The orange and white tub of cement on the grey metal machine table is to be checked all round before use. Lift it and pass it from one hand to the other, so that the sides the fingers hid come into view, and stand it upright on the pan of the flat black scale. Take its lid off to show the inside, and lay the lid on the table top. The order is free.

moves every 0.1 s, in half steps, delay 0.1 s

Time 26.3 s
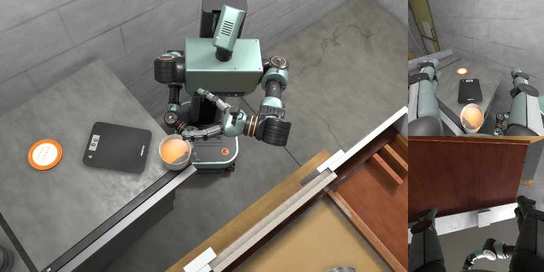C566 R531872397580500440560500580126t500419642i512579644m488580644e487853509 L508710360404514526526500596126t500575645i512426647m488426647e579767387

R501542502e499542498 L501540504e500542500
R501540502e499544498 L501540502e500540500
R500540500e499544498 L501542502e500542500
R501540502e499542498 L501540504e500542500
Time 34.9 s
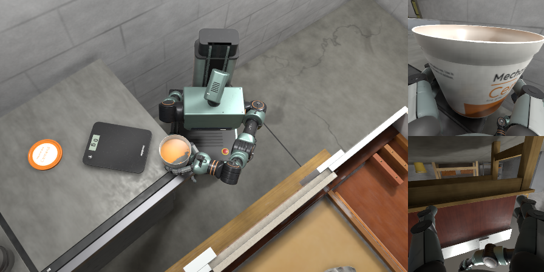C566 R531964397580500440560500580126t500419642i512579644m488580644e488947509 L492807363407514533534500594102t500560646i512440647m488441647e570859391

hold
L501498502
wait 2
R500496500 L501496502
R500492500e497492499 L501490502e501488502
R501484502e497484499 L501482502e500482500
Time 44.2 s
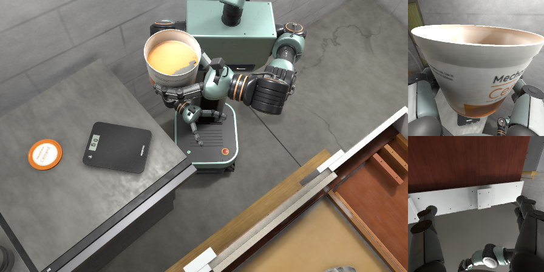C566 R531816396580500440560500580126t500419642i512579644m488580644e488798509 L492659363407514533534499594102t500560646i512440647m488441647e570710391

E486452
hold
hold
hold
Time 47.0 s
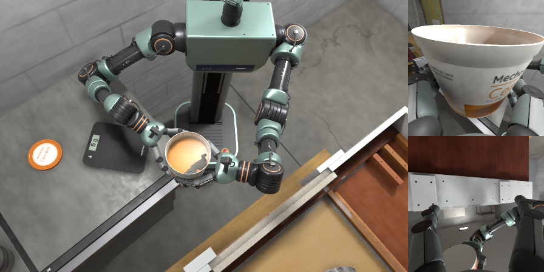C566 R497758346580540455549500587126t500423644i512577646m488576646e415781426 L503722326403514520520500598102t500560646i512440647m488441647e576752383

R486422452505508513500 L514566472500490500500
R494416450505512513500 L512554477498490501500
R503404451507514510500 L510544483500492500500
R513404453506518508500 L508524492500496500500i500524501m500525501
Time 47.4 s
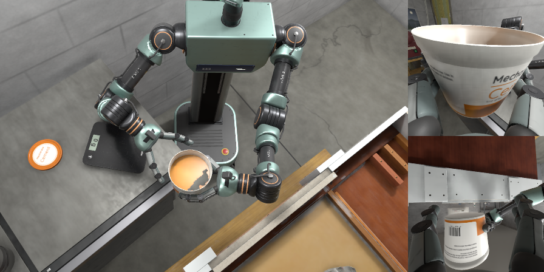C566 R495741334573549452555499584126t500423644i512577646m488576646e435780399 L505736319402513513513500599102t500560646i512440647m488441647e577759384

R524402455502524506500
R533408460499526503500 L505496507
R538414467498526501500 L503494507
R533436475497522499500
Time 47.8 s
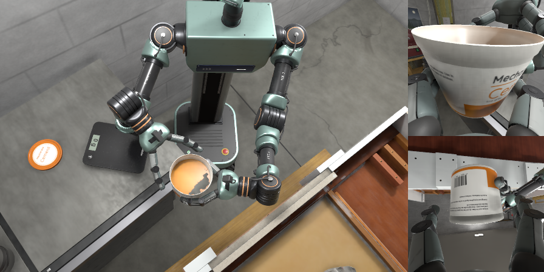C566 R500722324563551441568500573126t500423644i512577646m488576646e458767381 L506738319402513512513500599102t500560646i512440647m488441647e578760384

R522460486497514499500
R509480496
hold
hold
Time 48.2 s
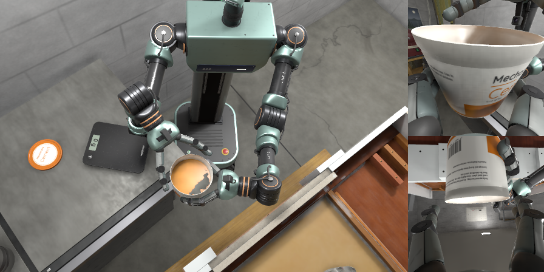C566 R503716321559550437573500569126t500423644i512577646m488576646e465763378 L506738319402514512513500599102t500560646i512440647m488441647e578760384

hold
hold
hold
R504498505500502500500
L504492509
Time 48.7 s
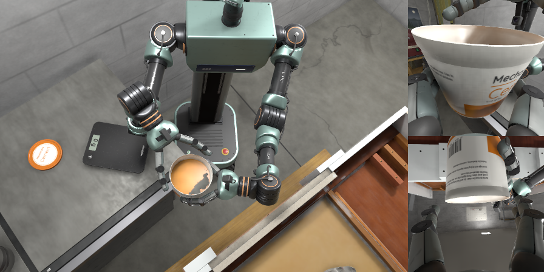C566 R503716321559550437573500569126t500423644i512577646m488576646e465764378 L506738319402514512513500599102t500560646i512440647m488441647e578760384

R504496505
hold
R502496506
hold
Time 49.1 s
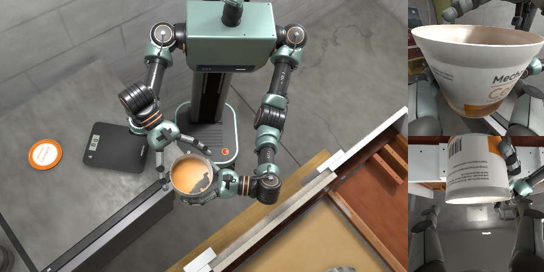C566 R503716321559550437573500568126t500423644i512577646m488576646e465764378 L506737319402514512513500599102t500560646i512440647m488441647e577760385

hold
R506502504
R510508502
R514520498
R519530494t500504501i500495501m500498501
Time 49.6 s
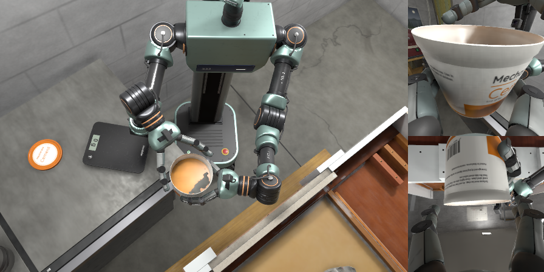C566 R505719321559550437573500568126t500423644i512577646m488576646e466766378 L506737319402514512513500599102t500560646i512440647m488441647e577760385

R517532493t500508501i500492501m500495501
R513526495
R508514499t500505500i500496500m500494500
R505504502t500503500i500496500m500495500
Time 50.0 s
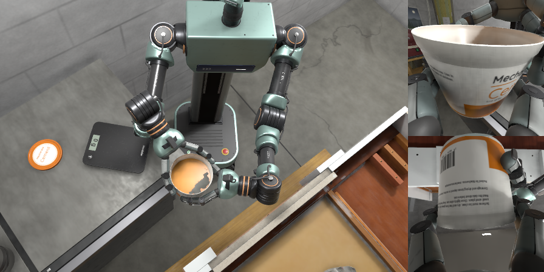C566 R507725319559550437573500568121t500431645i512568647m488570647e469771380 L506737319402514512513500599102t500560646i512440647m488441647e577760385

Rt500503500i500496500m500495500
Rt500503500i500496500m500495500
Rt500498500i500496499m500499500
R502498504t500499500i500501499
Rt500508502i500495501m500494501
Rt500520504i500488503m500485503
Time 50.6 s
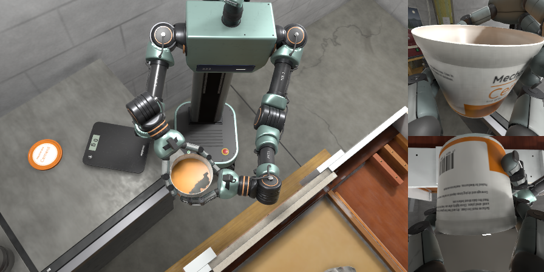C566 R507725319559550437573500568115t500433646i512564646m488566646e469771380 L506737319402514512513500599102t500560646i512440647m488441647e577760385

Rt500528503i500479503m500478503
hold
Rt500526501i500478502m500478502
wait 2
L502494506500498500500
hold
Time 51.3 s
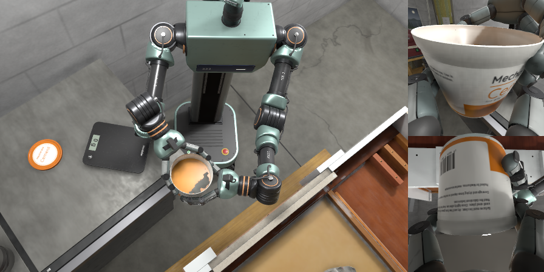C566 R507725319559550437573500568108t500437646i512562647m488563647e469771380 L506737319402514513513500599101t500560646i512440647m488442647e577761385

hold
L502496506t500476501i500520501m500521501
Lt500490501i500508501m500509501
Lt500501500i500499500m500499500
Lt500502500i500498500m500498500
Lt500502500i500497500m500497500
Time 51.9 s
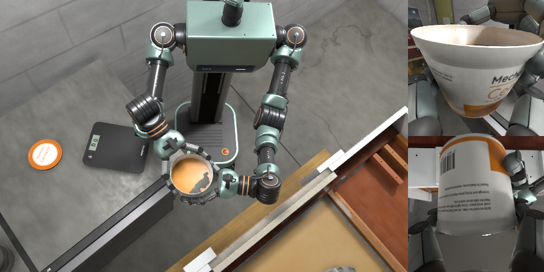C566 R507725319559550437573500568109t500437646i512562647m488563646e469771380 L506737319402513512512500599107t500562646i512438647m488439647e577761385

Lt500503500i500497500m500497500
Lt500510500i500490500m500490500
Lm500490500
Li500493500m500492500
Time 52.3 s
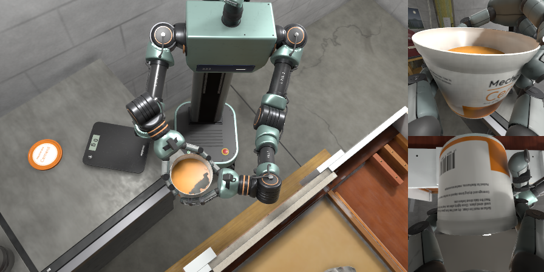C566 R507726319559550437573500568109t500437646i512562647m488563646e469771380 L506737319402514512512500599125t500571646i512428647m488430647e577761385

Lt500504500
hold
hold
hold
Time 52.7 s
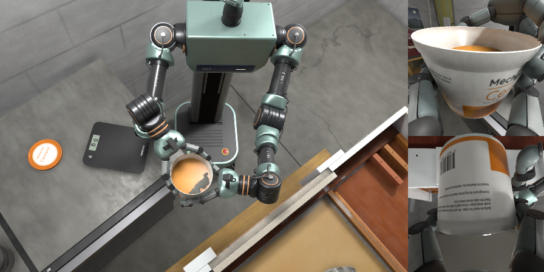C566 R507725319559550437573500568109t500437646i512562647m488563646e469771380 L506737319402514512512500599126t500575646i512426647m488426647e577761385

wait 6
R490492507
R473490509
R449492513498494501500 L502498504
R428498520498486501500
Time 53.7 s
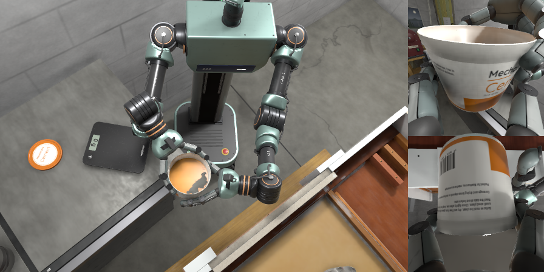C566 R504725319559550437573500568109t500437646i512562647m488563646e461771381 L506737319402513512512500599126t500575646i512426647m488426647e577761385

R417518529500480500500
R416540538500474500500
R426556545500468500500
R432562549500466500500
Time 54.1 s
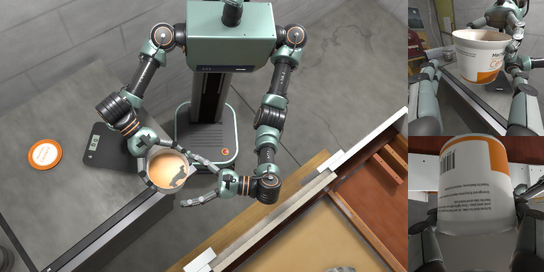C566 R486732325569550447561500579109t500436646i512562647m488563646e434773395 L506737319402514512512500599126t500575646i512426647m488426647e577761385

R434564554500466500500
R435564558500464500500
R438564559500464500500
R439564561500464500500
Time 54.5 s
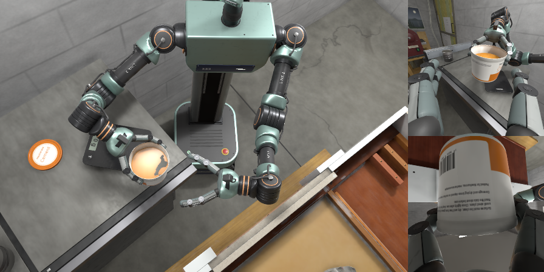C566 R472747336580550466539500592109t500436646i512562647m488563646e415772415 L506737319402514512512500599126t500575646i512426647m488426647e578761385

R440566564500464500500
R443564565500464500500
R445562569500466500500
R447562570500466500500
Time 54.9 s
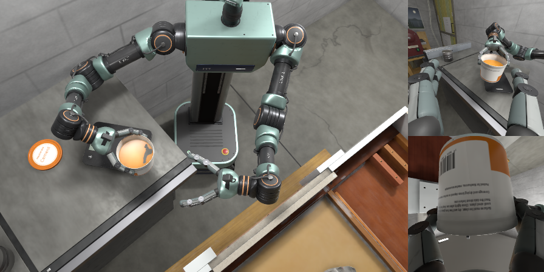C566 R459762349586549487514500599109t500436646i512562647m488563646e406766430 L506737319402514512512500599126t500575646i512426647m488426647e578761385

R445564571501466502500
R449562569501468502500
R450562567501470502500
R455564563500472500500
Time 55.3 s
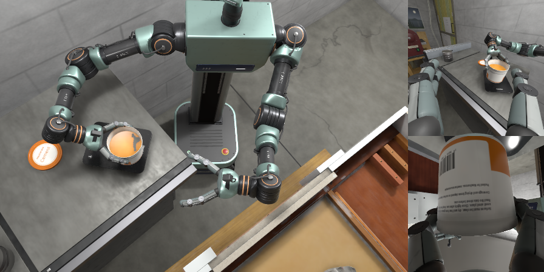C566 R447776363586550508491500600109t500436646i512562647m488563646e403761438 L506737319402514512512500599126t500575646i512426647m488426647e578761385

R469556546498480501500
R489546524498488501500
R498532512501492502500
R502518506
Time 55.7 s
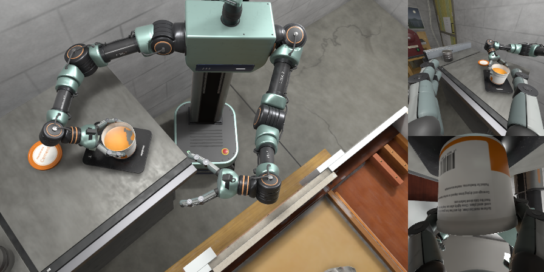C566 R441789371585549519478500598109t500436646i512562647m488563646e404766438 L506737319402514512512500599126t500575646i512426647m488426647e578761385

R503504503
hold
hold
hold
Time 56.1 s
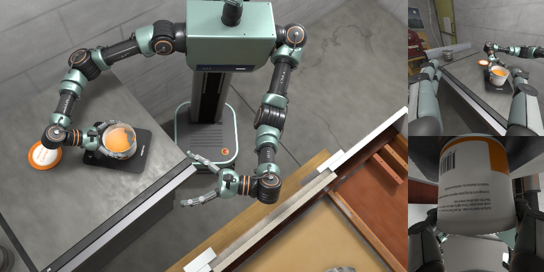C566 R441790371584550520477499597109t500436646i512562647m488563646e405767438 L506737319402514512512500599126t500575646i512426647m488426647e578761385

hold
hold
hold
hold
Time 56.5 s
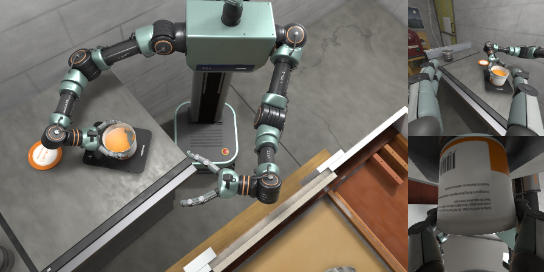C566 R441790371584550520477499597109t500436646i512562647m488563646e405768438 L506737319402514512512500599126t500575646i512426647m488426647e578760385

hold
Rt500515502i500487502m500487502
Rt500502501i500498501m500498501
Rt500499500i500501500m500501500
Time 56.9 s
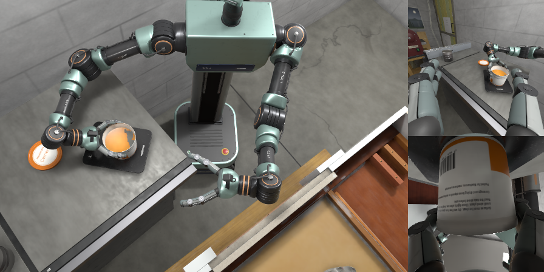C566 R441790371584550520477499597110t500436645i512563647m488563646e405768438 L506737319402514512512500599126t500575646i512426647m488426647e578760385

Rt500498500i500502500m500502500
Rt500498500i500503500m500502500
Rt500495501i500505501m500505501
Rt500488498i500513497m500514498
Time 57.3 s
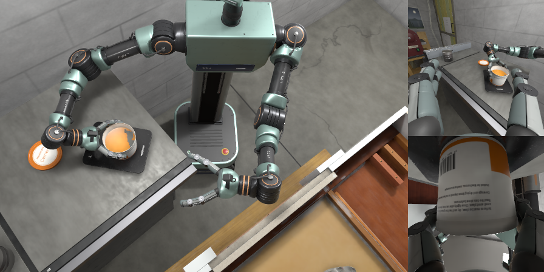C566 R441791371584550520477499597118t500432645i512567647m488567646e405767438 L506737319402514512512500599126t500575646i512426647m488426647e578760385

Rt500488497i500512497m500515496
Rt500490496i500508497m500508497
Rt500496498m500502499 L502498504
Rt500499499m500499500
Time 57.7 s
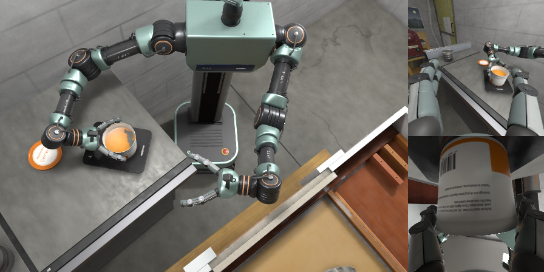C566 R441791371584550520477500597126t500418642i512579644m488581643e405767438 L506737319402514512512500599126t500575646i512426647m488426647e578760385

Rt500501500i500501499
hold
hold
hold
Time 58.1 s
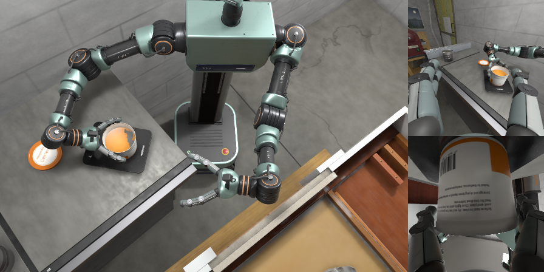C566 R441791371584550520477500597126t500419642i512580643m488580643e405767438 L506737319402514512512500599126t500575646i512426647m488426647e578760385

hold
hold
hold
R502496504 L503498503
R500492504
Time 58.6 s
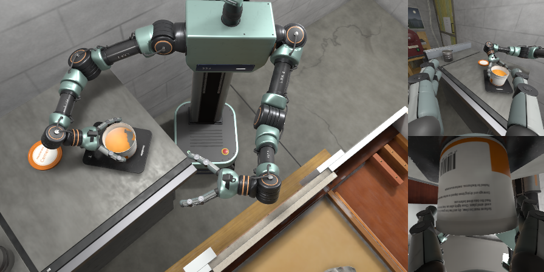C566 R441791371584550520477500597126t500419642i512580643m488580643e405767438 L506737319402514512512500599126t500575646i512426647m488426647e578760385

R495480504
R487458499498502501500
R483434490498506501500
R490416472500516500500
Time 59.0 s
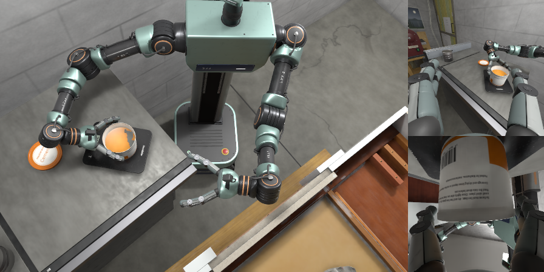C566 R439785370584550519478500598126t500419642i512580643m488580643e404764437 L506737319402514512512500599126t500575646i512426647m488426647e578760385

R500408454500524500500
R505408446500528500500
R506418452500526500500
R505436465499520498500
